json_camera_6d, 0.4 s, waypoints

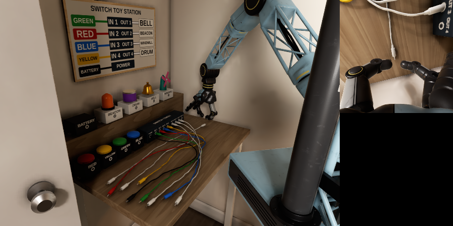R 203 25 1284, -4 92 39, -59 -34 73, 19, tips 0 -22 158, 30 124 158, 0 20 160, -30 123 158. Base. Camera 528, 0 -94 -35
{"arm": {"position": [0.203, 0.025, 1.284], "rotation": [-0.807, 0.206, -0.554, -0.590, -0.337, 0.734], "gripper": 0.019, "thumb": [0.000, -0.022, 0.158], "index": [0.030, 0.124, 0.158], "middle": [0.000, 0.020, 0.160], "ring": [-0.030, 0.123, 0.158]}, "base": [0.000, 0.000, 0.000]}

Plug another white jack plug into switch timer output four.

{"arm": {"position": [0.191, 0.066, 1.284], "rotation": [-0.806, 0.206, -0.554, -0.590, -0.337, 0.733], "gripper": 0.019, "thumb": [0.000, -0.022, 0.158], "index": [0.030, 0.124, 0.157], "middle": [0.000, 0.021, 0.160], "ring": [-0.030, 0.125, 0.156]}, "base": [0.000, 0.000, 0.000]}
